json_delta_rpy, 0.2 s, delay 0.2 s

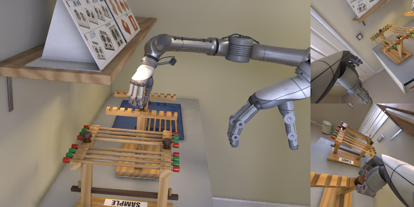R 828 -201 310, 0 -1 -100, 42 91 -1, 30, tips 15 28 134, 25 74 136, 7 74 135, -11 75 132. L 519 430 461, 0 0 -100, -100 0 0, 104, tips 9 10 133, 25 -112 135, 6 -113 135, -11 -113 131. Base. Camera 716 1145 755, 4 -95 -31, -100 -7 6

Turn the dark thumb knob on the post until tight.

{"right": {"position": {"x": -0.8, "y": -0.2, "z": 0.0}, "rotation": {"roll": 0.1, "pitch": -0.1, "yaw": -14.6}, "grip": 0.09, "thumb": {"thumb_x": -0.4, "thumb_y": 1.5, "thumb_z": -1.0}, "index": {"index_x": -0.4, "index_y": -1.1, "index_z": -0.4}, "ring": {"ring_x": 0.0, "ring_y": -1.5, "ring_z": 0.0}}, "left": {"position": {"x": -0.3, "y": -0.3, "z": 0.2}}}
